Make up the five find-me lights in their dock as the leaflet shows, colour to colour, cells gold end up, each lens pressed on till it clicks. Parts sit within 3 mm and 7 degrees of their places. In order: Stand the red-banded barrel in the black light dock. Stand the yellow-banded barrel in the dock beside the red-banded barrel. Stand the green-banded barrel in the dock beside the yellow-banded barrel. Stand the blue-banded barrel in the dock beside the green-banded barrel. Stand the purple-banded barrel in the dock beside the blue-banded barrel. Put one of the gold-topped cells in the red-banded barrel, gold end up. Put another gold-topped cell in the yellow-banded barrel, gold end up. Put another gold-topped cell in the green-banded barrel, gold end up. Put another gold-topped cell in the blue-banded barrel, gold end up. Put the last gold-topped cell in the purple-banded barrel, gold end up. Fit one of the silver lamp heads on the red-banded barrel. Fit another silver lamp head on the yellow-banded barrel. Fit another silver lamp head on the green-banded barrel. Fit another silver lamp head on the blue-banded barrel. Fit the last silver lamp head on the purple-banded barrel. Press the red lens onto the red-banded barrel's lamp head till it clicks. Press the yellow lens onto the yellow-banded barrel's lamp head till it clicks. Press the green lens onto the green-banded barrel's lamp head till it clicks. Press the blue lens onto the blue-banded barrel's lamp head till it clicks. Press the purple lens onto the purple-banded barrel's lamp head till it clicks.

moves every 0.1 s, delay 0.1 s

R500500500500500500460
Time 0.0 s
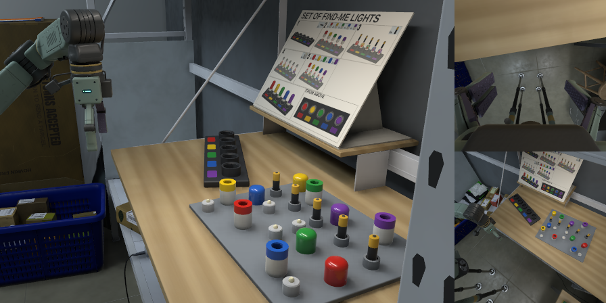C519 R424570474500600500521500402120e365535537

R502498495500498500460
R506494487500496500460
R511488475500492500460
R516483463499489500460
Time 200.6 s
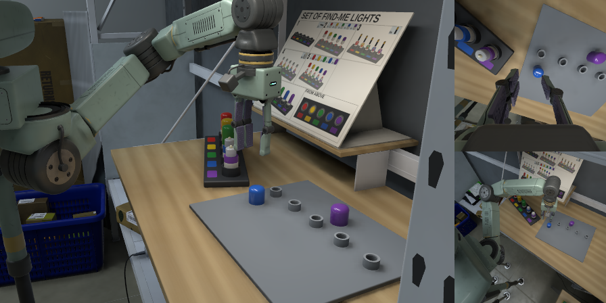C519 R512563442499600501570501429043e453526507

R503527488
R501525496
R500520499
R500513500500500499500
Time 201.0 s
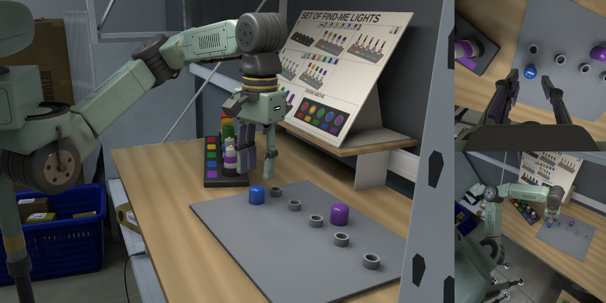C519 R512572439499600500570501428043e456529507

R500507501
hold
R500501500
hold
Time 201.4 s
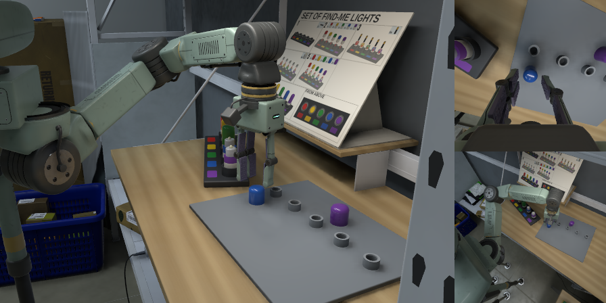C519 R512575439500600500570500428043e456531508

hold
R500506500
R500513500
R500518500
R500518500
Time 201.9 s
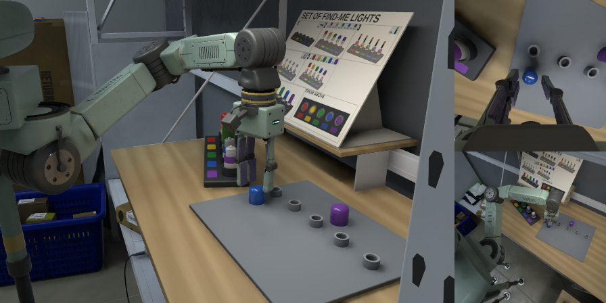C519 R512579439500600500570500428043e456532509

R499515500
R500511500
R500506500
hold
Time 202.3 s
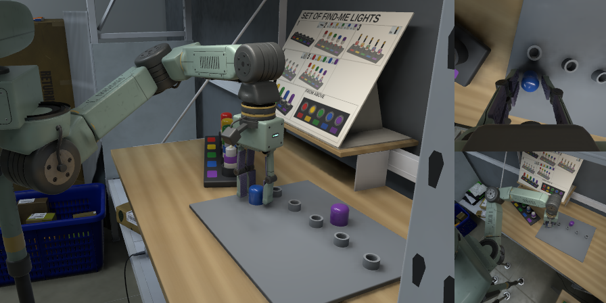C519 R512584439500600500570500428043e457534509

hold
hold
R500500500500500500479
hold
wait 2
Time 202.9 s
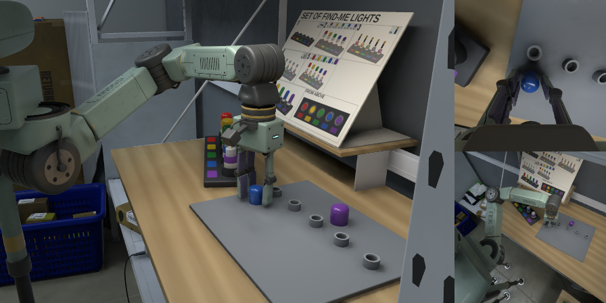C519 R512584439500600500570500428035e457535509

hold
hold
hold
hold
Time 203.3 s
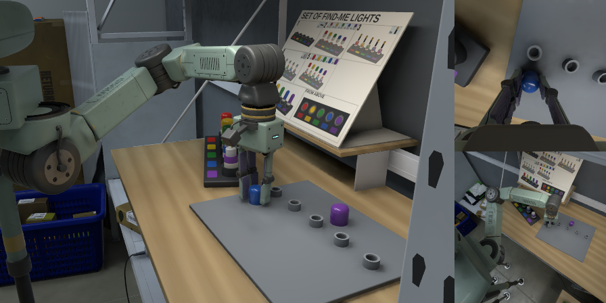C519 R512584439500600500570500428030e457535509

R500495500500500500490
R500487500
R500475500
R500464500
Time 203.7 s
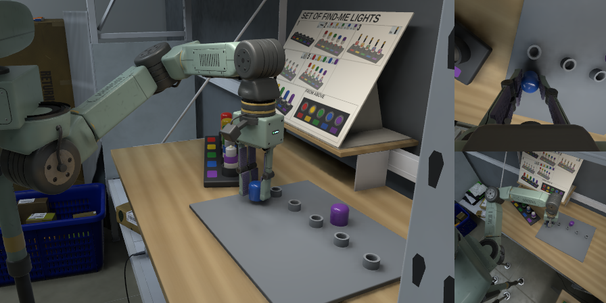C519 R512579439500600500570500428030e456533509

R500458502e495480492
R499456506
R495462517
R491473532
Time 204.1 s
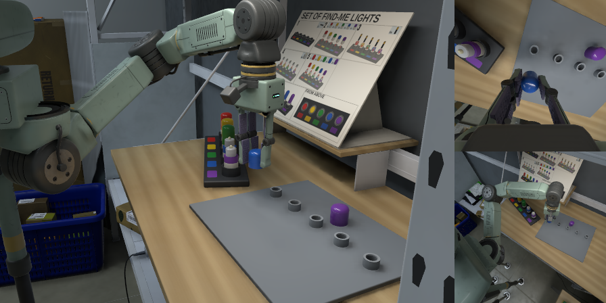C519 R512564441500600500570500428030e454527506

R488483546
R485490553
R485494554
R485495555e467510520
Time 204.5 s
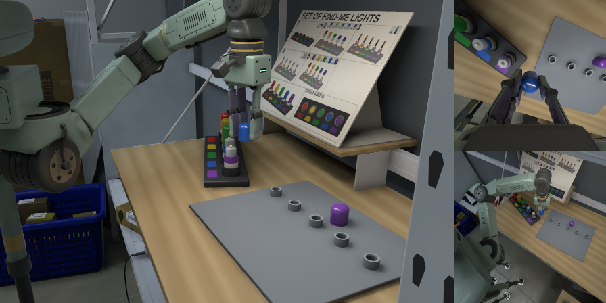C519 R506557462501600499570499428030e441529516

R485495554e468509517
R485495552e472509514
R488501543e474507511
R492512531e475501507
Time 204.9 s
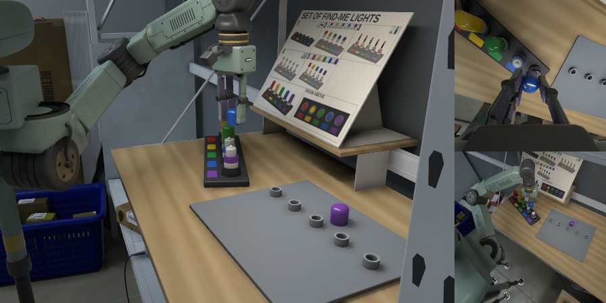C519 R500555483500600499570499428030e428533522

R496517517e481499504
R498514507e490500502
R500508502e496501501
R500505500
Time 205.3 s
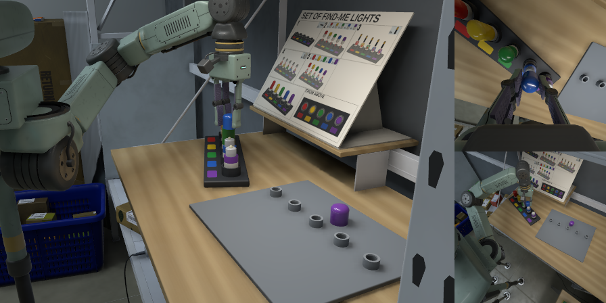C519 R499561487500600500570500428030e424533523

R500503500
hold
hold
hold
R500506499
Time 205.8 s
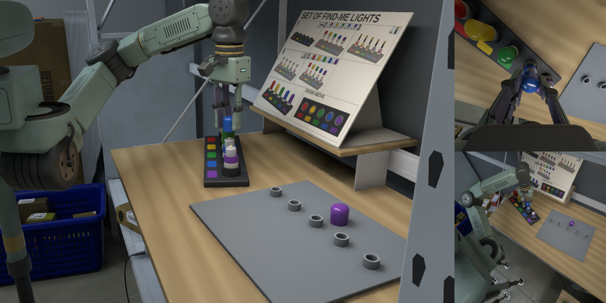C519 R499562487500600500570500428030e423533524

R500513499
R499516499
R499515500
R500514500
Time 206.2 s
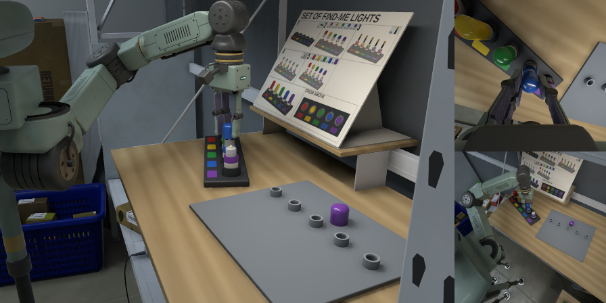C519 R499567487500600500570500428030e423535525

R500514500
R500511500
R500508500
hold
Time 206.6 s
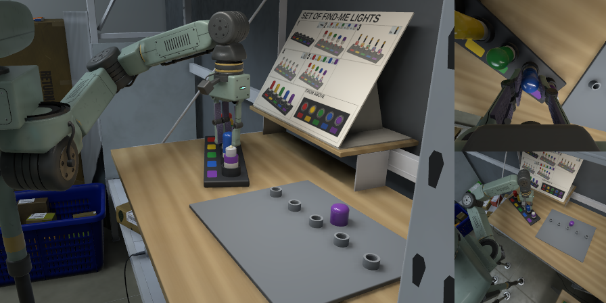C519 R499571487500600500570500428030e422538526

hold
R500500500
hold
hold
hold
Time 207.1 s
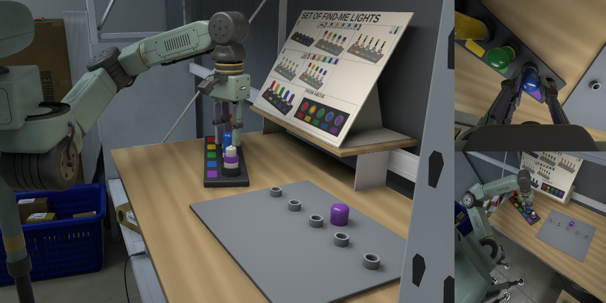C519 R499571487500600500570500428030e422538526

R500501500500500500515
R500501500500500500513
hold
hold
R500499500
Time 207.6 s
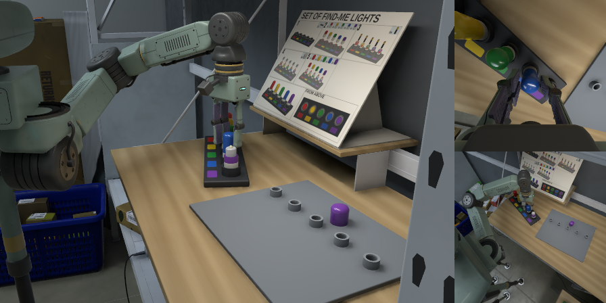C519 R499572487500600500570500428043e422538526

R500493500
R500485500
R504475494500501500500
R510468486
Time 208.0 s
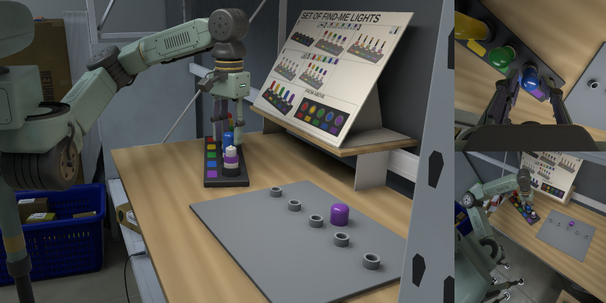C519 R499569487500600500570500428043e422537525

R520476473500502500500
R528491462500504500500
R534502453500505500500
R534506452500505500500
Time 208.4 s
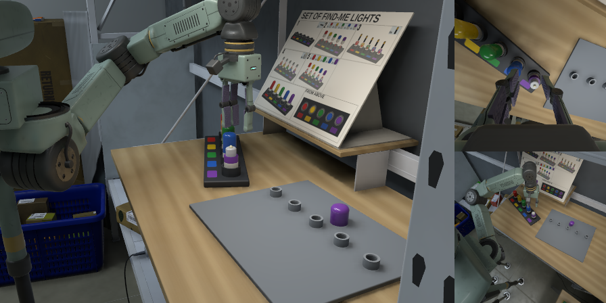C519 R506560477500600500567500426043e433531520

R534506451500505500500e543492474
R534506453500504500500
R534506452500504499500
R535507452499505499500
